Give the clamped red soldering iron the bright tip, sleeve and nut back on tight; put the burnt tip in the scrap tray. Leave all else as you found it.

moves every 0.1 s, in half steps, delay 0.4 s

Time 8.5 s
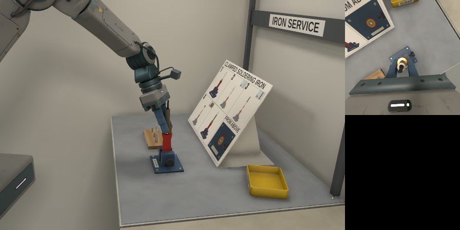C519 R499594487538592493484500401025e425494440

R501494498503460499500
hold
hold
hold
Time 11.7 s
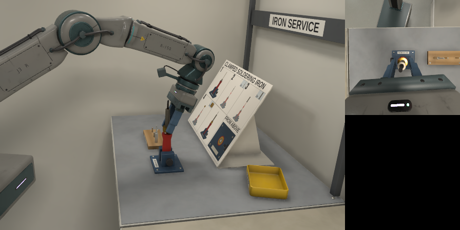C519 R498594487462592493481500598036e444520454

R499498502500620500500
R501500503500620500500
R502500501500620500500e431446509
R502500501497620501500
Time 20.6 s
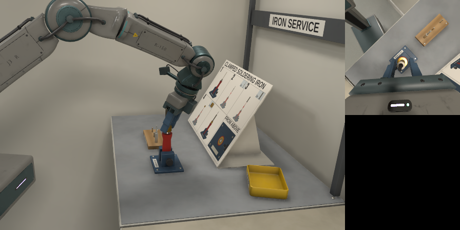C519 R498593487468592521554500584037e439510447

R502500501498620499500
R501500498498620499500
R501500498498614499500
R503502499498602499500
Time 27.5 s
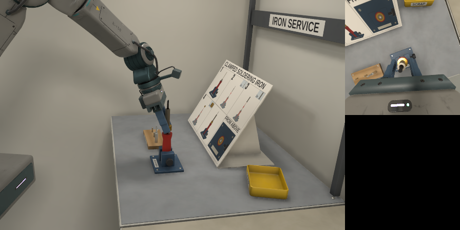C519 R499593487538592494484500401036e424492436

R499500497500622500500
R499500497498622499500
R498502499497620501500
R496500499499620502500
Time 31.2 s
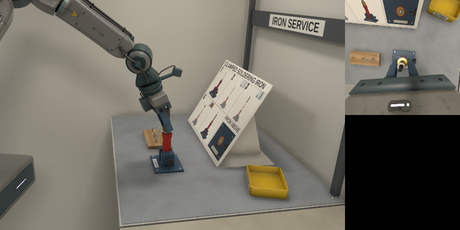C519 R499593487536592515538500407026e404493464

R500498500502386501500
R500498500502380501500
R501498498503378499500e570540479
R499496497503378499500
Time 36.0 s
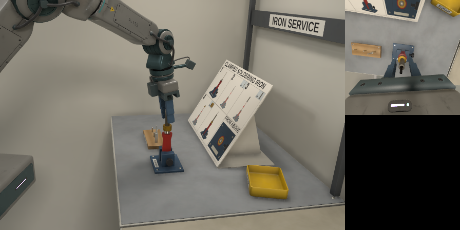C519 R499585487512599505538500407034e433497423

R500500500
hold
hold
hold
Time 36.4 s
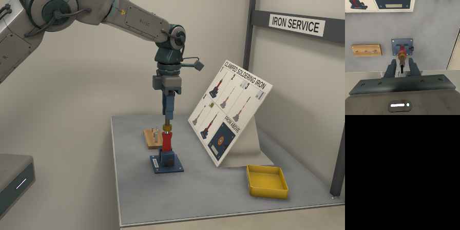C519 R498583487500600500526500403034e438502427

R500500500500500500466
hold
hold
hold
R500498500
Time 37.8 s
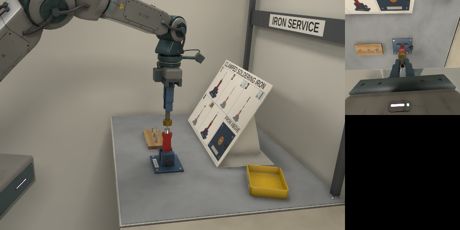C519 R499576487500600500526500403013e436501427

R487452548500492500500
R480490578500486500500
R474520599499482502500
R470540610500480500500
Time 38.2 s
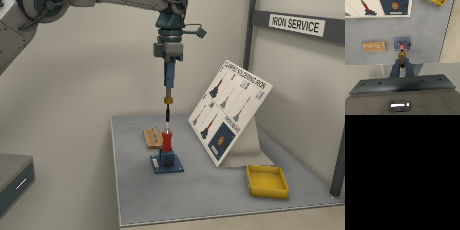C519 R499558487500600500526500403013e433498428

R469548612500482500500
R469552612502482501500
R470554610502480501500
R472562605501482498500
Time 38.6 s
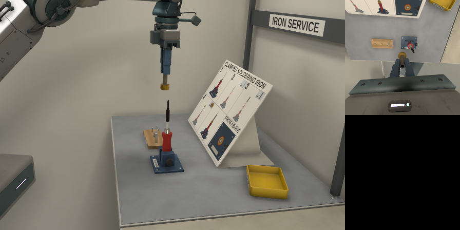C519 R495554501500600500535500406013e435502437

R473570597501484498500
R477580579500486500500
R484584560500490500500
R491580537500494500500
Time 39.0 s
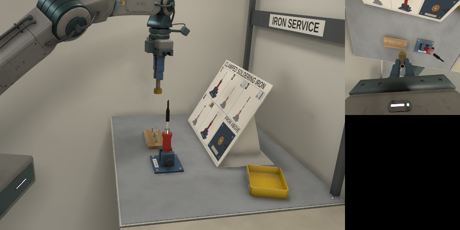C519 R489564524499600500547500412013e437512453

R495568519503496499500
R498548506
R498528499
R501512498
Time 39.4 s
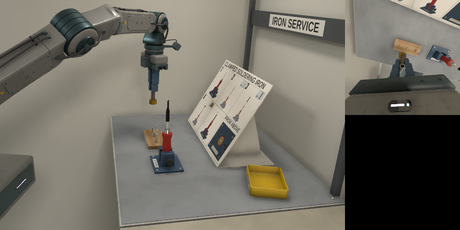C519 R484580541500600499556499417013e438523467

R501504498
R501500498
hold
hold
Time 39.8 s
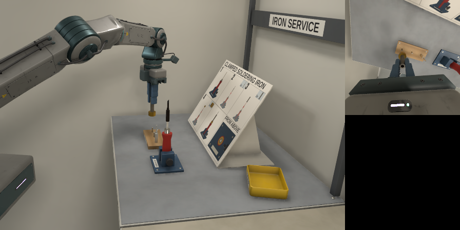C519 R483591544500600500557500418013e439526468

R501510503
R503524503
R503540503
R503548503
R501552503
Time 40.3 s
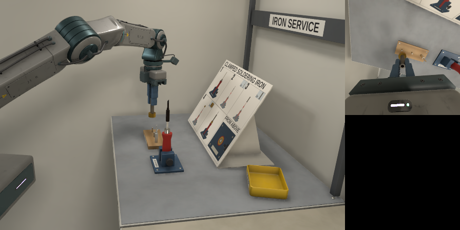C519 R483592544500600500557500418013e439527468

R499550502
R500538500
R501528498
R501520498
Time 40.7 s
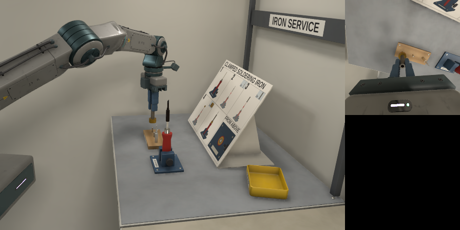C519 R484599545500600500557500418013e440530469

R500514500
R500508500
hold
hold
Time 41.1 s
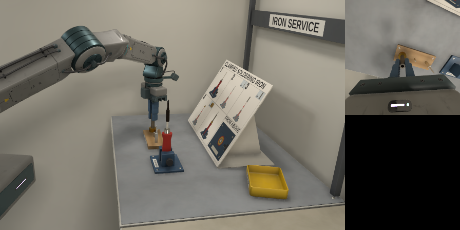C519 R484608545500600500557500418013e442533469

hold
R500498500500500500519
hold
hold
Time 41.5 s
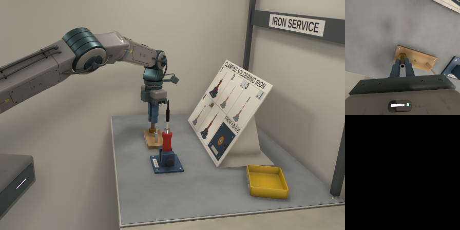C519 R484610545500600500557500418013e442534469

hold
R500492500
R500478500
R499454497
R499430496
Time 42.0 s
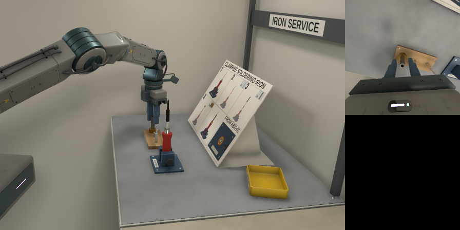C519 R484610545500600500557500418032e442534469

R503416486500502500500
R507416475500504500500
R511420459499508502500
R515422442499510502500
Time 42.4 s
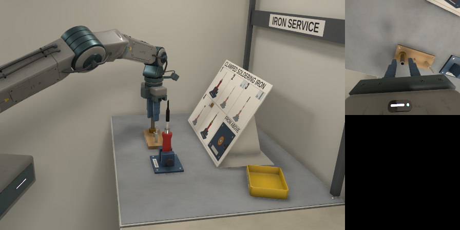C519 R484606545500600500557500418032e441532469

R520426422500514500500
R524430406500516500500
R526438394500518500500
R527446391500518500500
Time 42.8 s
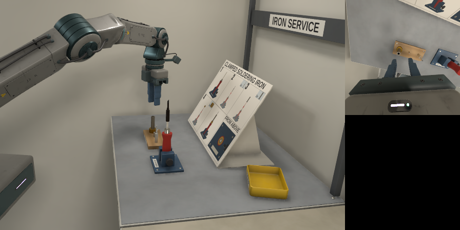C519 R485589540500600500555500416032e440524465

R526450388498518499500
R527452386499518502500
R528460389499520502500
R530472390500520500500
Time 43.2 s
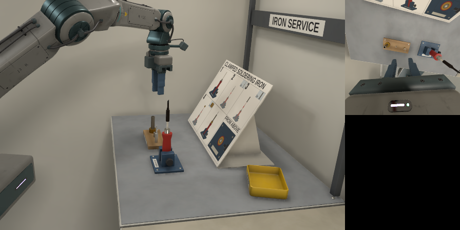C519 R490574522500600500545500411032e439511450

R521506414498514499500
R511554453498508499500
R505584487
R503582499
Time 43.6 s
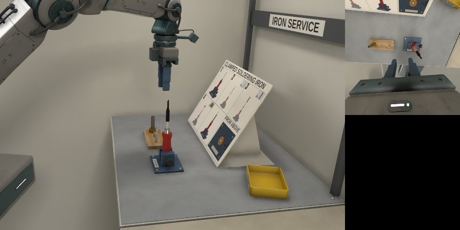C519 R496565499500600500533501406032e435501435

R500560500
R498540499
R497522501
R500508500
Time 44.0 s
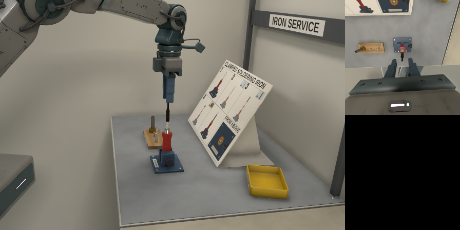C519 R499573487500600500526500403032e435500428

hold
R500500500
hold
R500500500500500500468
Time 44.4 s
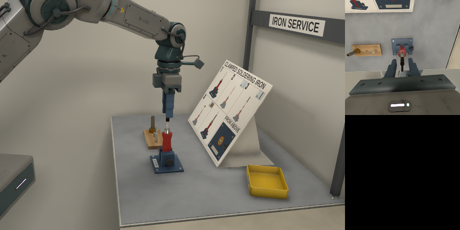C519 R498582487500600500526500403032e437501428

hold
hold
hold
R500492500
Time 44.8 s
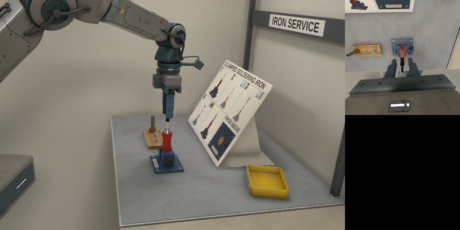C519 R499583487500600500526500403029e437502428

R500476500
R503454497
R511434493501502496500
R536444483504506489500
R574478467506510477500
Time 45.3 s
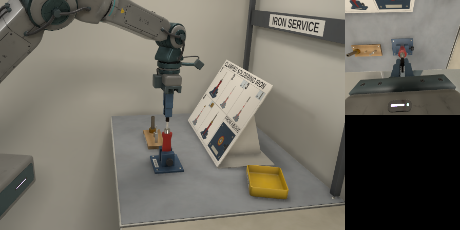C519 R499582487500600500526500403010e437502428

R601516456507514469500
R613538452507516462500
R614548450506516460500
R615552448504516459500
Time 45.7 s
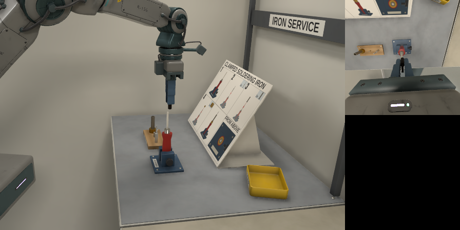C519 R501571486504600501524500403010e435499427

R615552446504516459500
R615552448502516460500
R610550451501516462500
R601552458502514467500
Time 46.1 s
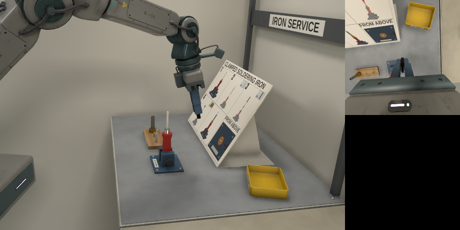C519 R523577476528596504514500401010e438501424

R583554466501510473500
R562554476501506481500
R540546489500504489500
R523532496
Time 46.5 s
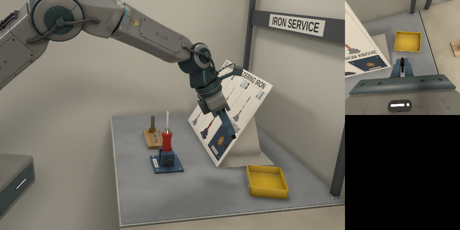C519 R547587466552585501503499400010e443508425

R509518499
R503510499
hold
hold
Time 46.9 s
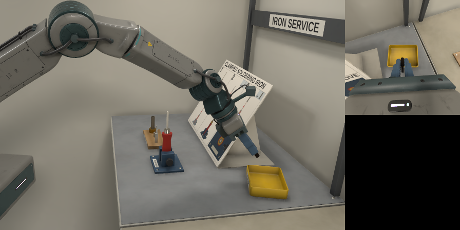C519 R560598460564577499498500400010e449516429

hold
R509506499
R520516499
R539532499
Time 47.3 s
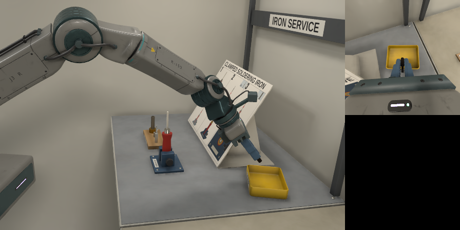C519 R562601461564577498497500400010e451519430

R549542499
R549550501
R539550499
R525542501
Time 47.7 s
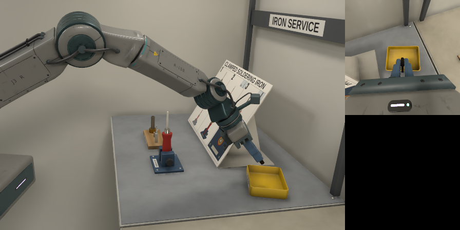C519 R564603460564577498497500400010e452521430

R515536499
R506526500
R502518501
R500508500
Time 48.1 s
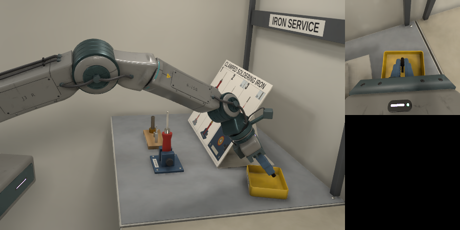C519 R573613460564577498497500400010e459535431

hold
hold
hold
R500500500500500500522
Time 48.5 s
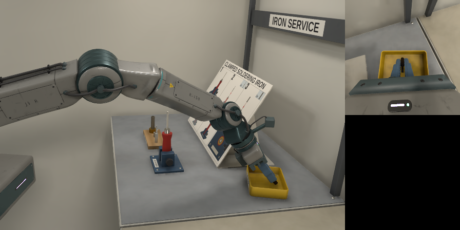C519 R575618461564577498497500400010e461541431

hold
hold
hold
R496492499
R489478500
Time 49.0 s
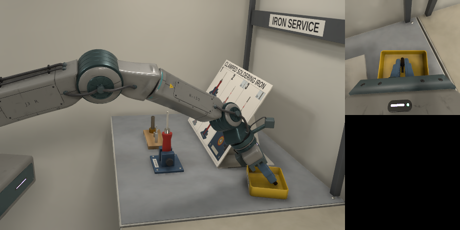C519 R575618460564577498497500400025e461541431

R477452500
R463424503
R444410514501498504500
R428410529501494509500
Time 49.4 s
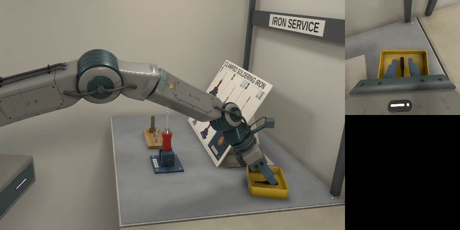C519 R575618461564577498497500400032e461540431

R414426547499488515500
R404446565499484521500
R399466578499482527500
R397478584498480529500
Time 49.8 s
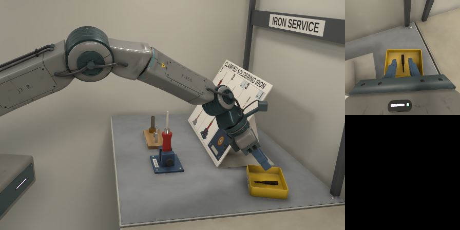C519 R567604462564577499498500400032e455526430

R396484587498478529500
R394486587496478528500
R394486587495480530500
R394486585493480530500
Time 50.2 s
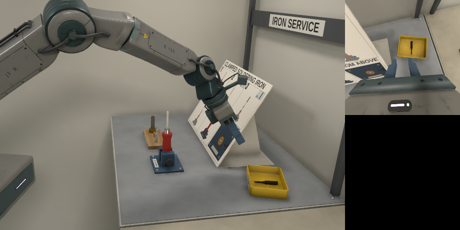C519 R549592473553585504507500400032e447512429

R397484584494478528500
R397484584492478527500
R398486582490480528500
R398492582490480528500
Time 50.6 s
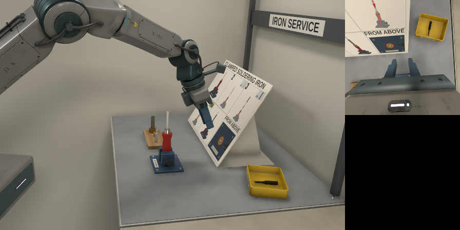C519 R527589490535593508522500402032e443508432

R405510574491482524500
R421534558493484519500
R447556540493490512500
R476566519495496507500
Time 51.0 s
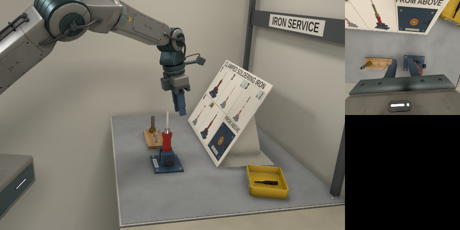C519 R506586507515599505536499407032e441509439

R494558504
R501540498502500501500
R500522500
R500510500
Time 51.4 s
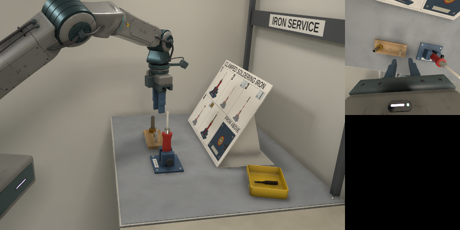C519 R490592520501600500546500411032e442514448

hold
hold
hold
hold
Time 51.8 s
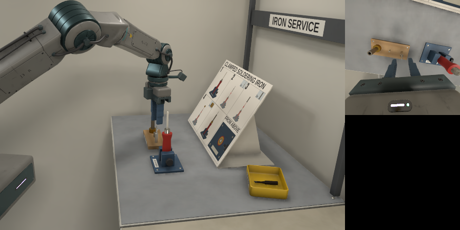C519 R489601521500600500547500412032e444517450

R499518502
R499538502
R499558502
R499564502
R499554502
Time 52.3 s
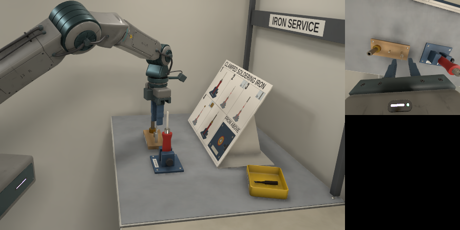C519 R489602521500600500547500411032e444517450

R500536500
R500516500
hold
hold
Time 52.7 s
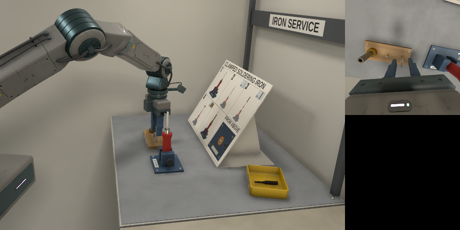C519 R489613521500600500546500411032e446521451

hold
R500498500500500500468
hold
R500500500
hold
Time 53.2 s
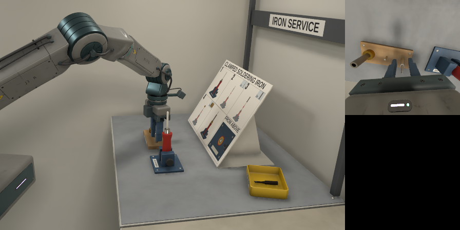C519 R489617521500600500547500412032e447523452

R500494500
R500486500
R501470498
R501454498
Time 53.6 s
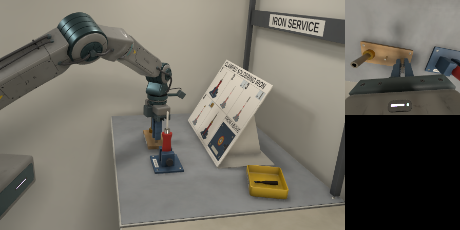C519 R489616521500600500547500412010e447523452

R501436496
R501424492
R504416484500502500500
R506412477500504500500
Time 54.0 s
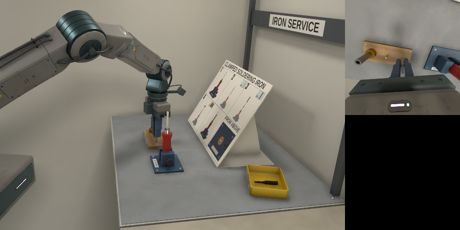C519 R489613521500600500547500412010e446522451

R510410461499508502500
R517408442499512502500
R522410423500514500500
R523416413500516500500
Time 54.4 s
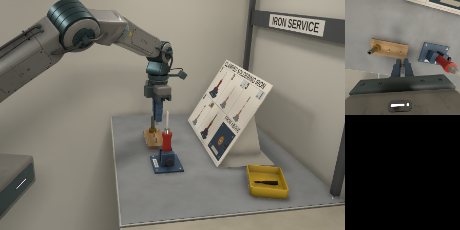C519 R489597519500600500546500411010e443516449

R524424411498516499500
R525430413498516499500
R521454425499514502500
R515488442499510502500
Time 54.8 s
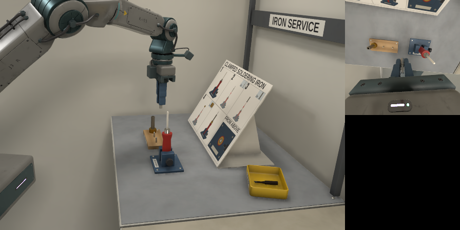C519 R493578507500600501538500408010e439507440

R511516466500506500500
R506522485
R501516496
R500510500
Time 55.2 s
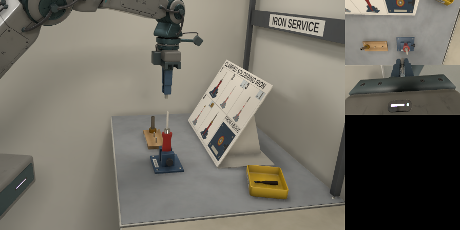C519 R498566490500600500528500404010e435500430

hold
hold
hold
R499510502
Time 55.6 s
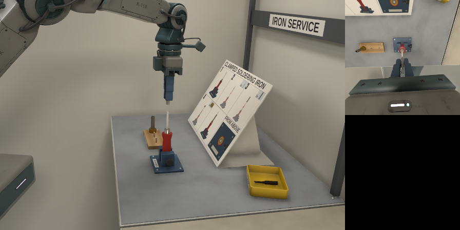C519 R499570487500600500526500404010e435499427

R499520502
R501524503
R502522501
R500522500
R498522499
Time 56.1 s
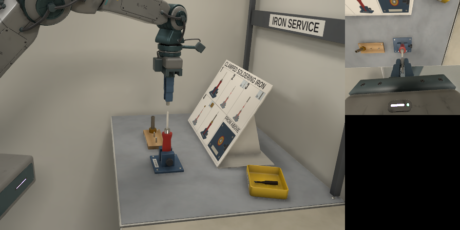C519 R499571487500600500526500404010e435499428

R500528500
R500534500
R500532500
R500522500
